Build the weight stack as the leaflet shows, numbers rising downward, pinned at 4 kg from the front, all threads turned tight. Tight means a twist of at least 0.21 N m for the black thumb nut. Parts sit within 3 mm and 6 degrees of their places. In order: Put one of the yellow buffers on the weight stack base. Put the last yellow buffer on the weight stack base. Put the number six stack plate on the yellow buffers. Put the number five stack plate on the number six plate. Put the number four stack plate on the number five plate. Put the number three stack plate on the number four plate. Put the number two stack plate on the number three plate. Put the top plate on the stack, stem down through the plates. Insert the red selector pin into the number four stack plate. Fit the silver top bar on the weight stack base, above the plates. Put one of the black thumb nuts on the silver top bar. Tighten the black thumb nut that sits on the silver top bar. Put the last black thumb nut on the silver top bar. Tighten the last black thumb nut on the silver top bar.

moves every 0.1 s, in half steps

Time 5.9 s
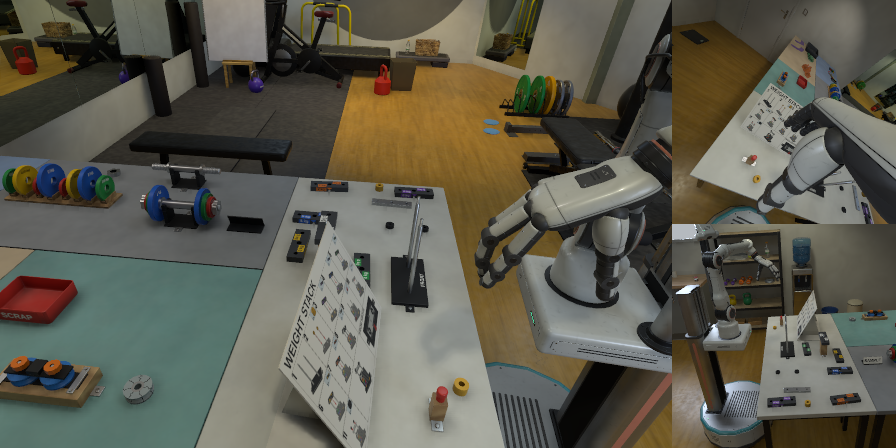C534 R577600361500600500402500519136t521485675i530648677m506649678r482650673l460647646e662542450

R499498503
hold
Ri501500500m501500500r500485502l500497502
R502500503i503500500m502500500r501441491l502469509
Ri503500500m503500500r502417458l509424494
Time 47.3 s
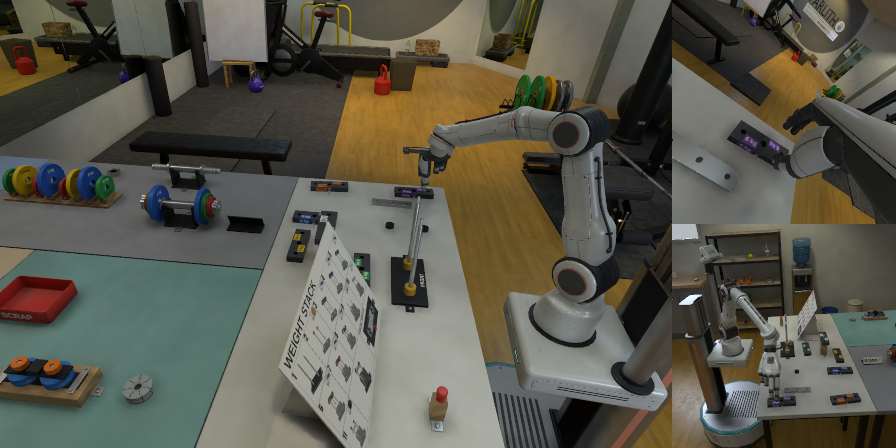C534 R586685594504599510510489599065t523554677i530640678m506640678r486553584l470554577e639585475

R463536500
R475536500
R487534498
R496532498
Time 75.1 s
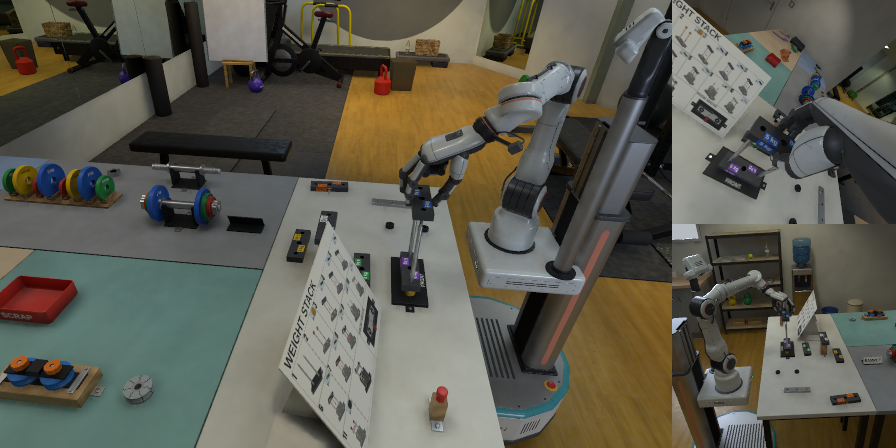C534 R562631474493600505401492512044t529557675i542622681m508623679r486553584l470554577e666579552

R502514503
R502516503
R502516503
R501518502
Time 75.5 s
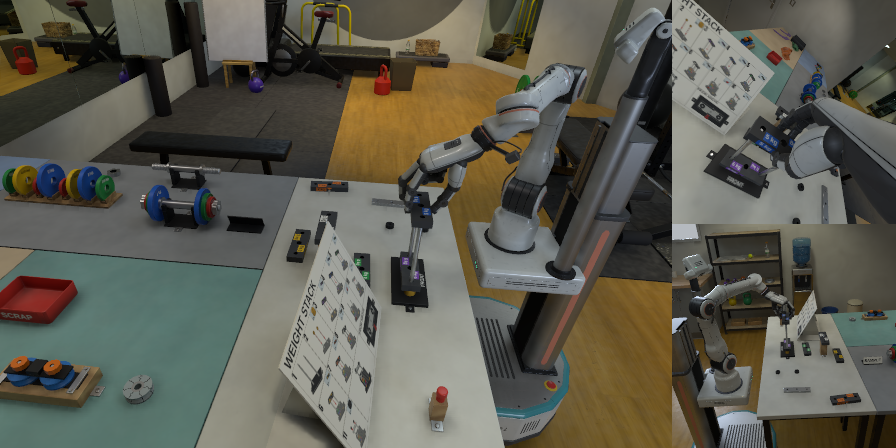C534 R563636474493600505401492512044t529557675i542622681m508623679r486553584l470554577e666579552

R501514502
R502506503
hold
R501492502
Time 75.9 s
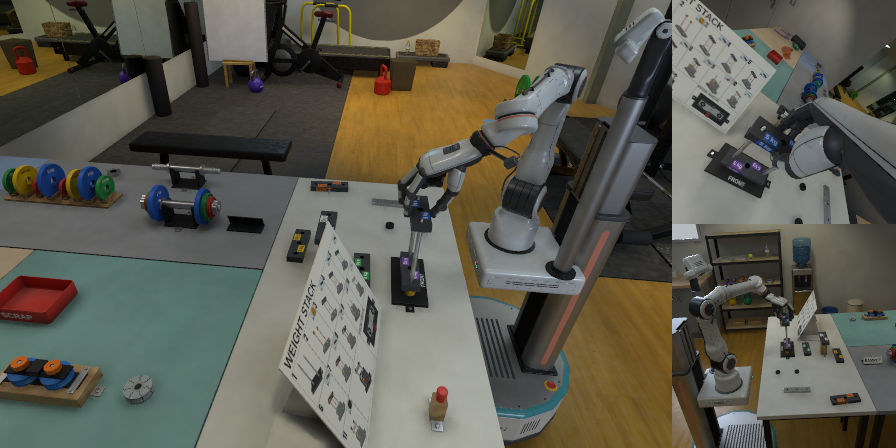C534 R563639474493600505401492512044t529557675i542622681m508623679r486553584l470554577e666579552

hold
hold
hold
R502504503
R502520503500500504500
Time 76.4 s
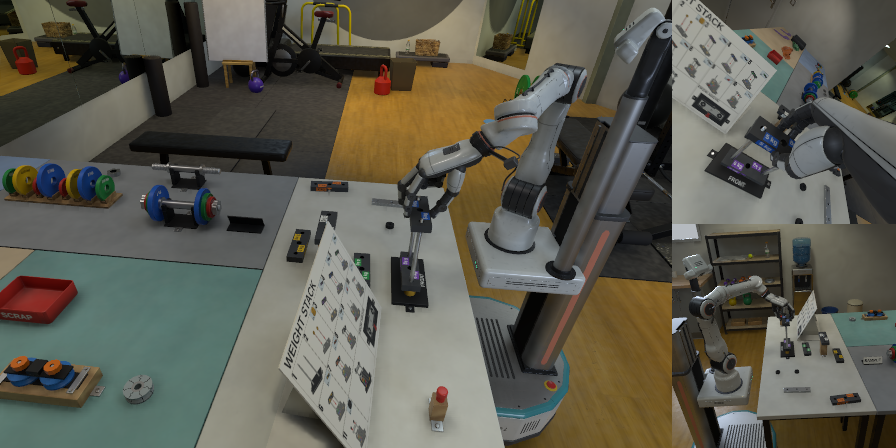C534 R562640474493600505401492512044t529557675i542622681m508623679r486553584l470554577e666579552

R503538501505500509500
R504548500507500512500
R506558499506500510500
R504562500504500507500
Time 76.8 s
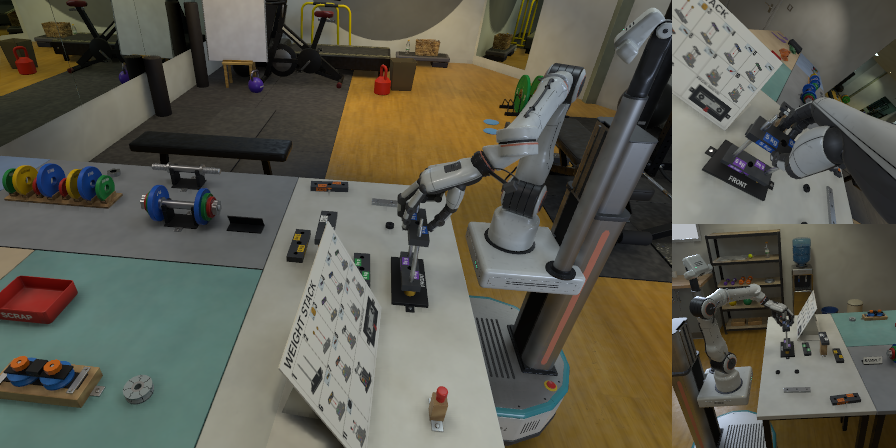C534 R563650474488599509402487512044t529557675i542622681m508623679r486553584l470554577e665579552

R503566501
R502572503499500503500
R502574503499500503500
R502574503
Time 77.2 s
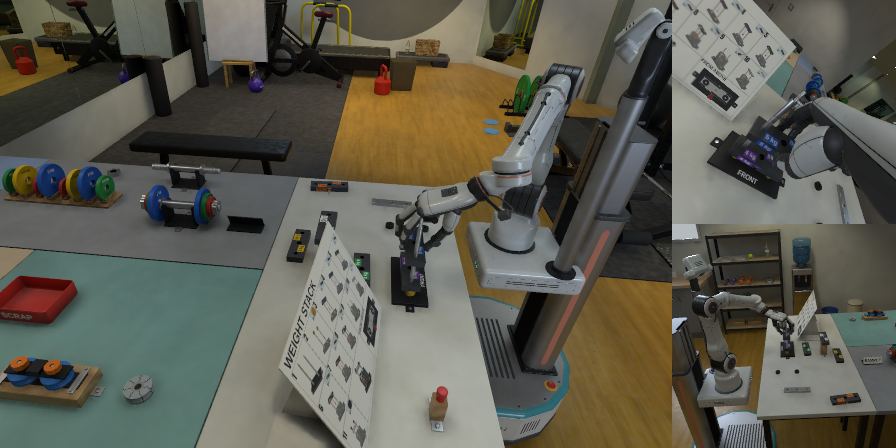C534 R563666474485598510402484512044t529557675i542622681m508623679r486553584l470554577e662578549

R502568503
R502558503
R503538501
R503520501
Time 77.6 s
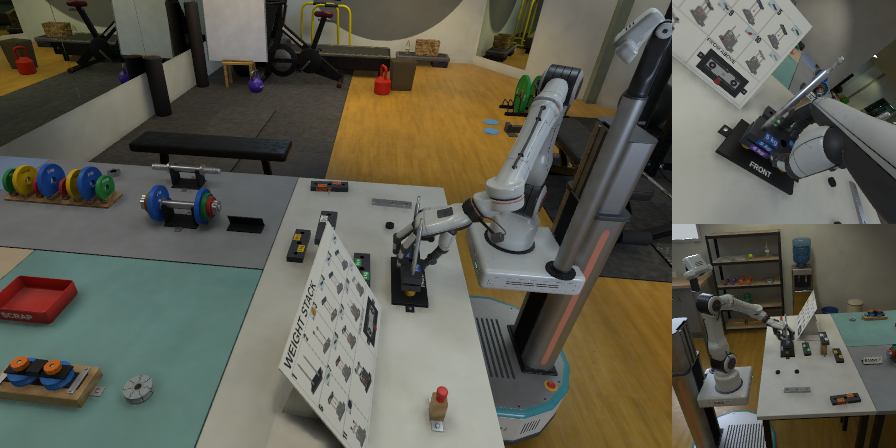C534 R563683474486598510402484512044t529557675i542622681m507623679r486553584l470554577e659578544

hold
R502498503
hold
hold
